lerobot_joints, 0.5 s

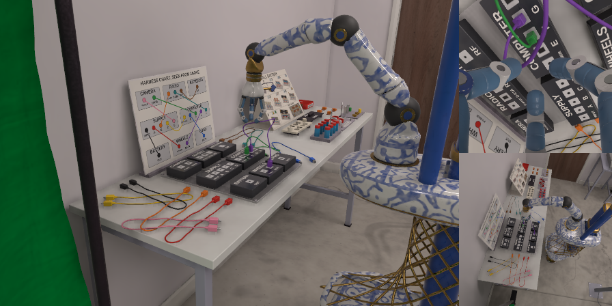R joints -29 35 -28 81 17 66 -119, 584 96 991, 4 0 -100, -48 88 -2, 30, tips 0 -23 147, 20 11 146, -20 11 147. Torso joints 509. Base. Camera -103 1365 1375, 49 -80 -34, -85 -53 0
{"j1.pos": -28.6, "j2.pos": 34.7, "j3.pos": -27.6, "j4.pos": 80.7, "j5.pos": 16.6, "j6.pos": 66.3, "j7.pos": -119.4, "grip.pos": 21, "thumb_x.pos": 0.0, "thumb_y.pos": -23.3, "thumb_z.pos": 146.6, "index_x.pos": 19.9, "index_y.pos": 11.5, "index_z.pos": 146.3, "middle_x.pos": -19.9, "middle_y.pos": 11.5, "middle_z.pos": 146.7, "t1.pos": 509.2, "forward.pos": 0.0, "left.pos": 0.0, "turn_left.pos": 0.0}

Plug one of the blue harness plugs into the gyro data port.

{"j1.pos": -16.5, "j2.pos": 34.7, "j3.pos": -26.7, "j4.pos": 81.2, "j5.pos": 20.5, "j6.pos": 83.3, "j7.pos": -123.6, "grip.pos": 22, "thumb_x.pos": 0.0, "thumb_y.pos": -23.6, "thumb_z.pos": 147.1, "index_x.pos": 20.3, "index_y.pos": 11.8, "index_z.pos": 147.0, "middle_x.pos": -20.2, "middle_y.pos": 11.7, "middle_z.pos": 146.8, "t1.pos": 509.1, "forward.pos": 0.0, "left.pos": -0.2, "turn_left.pos": 0.0}
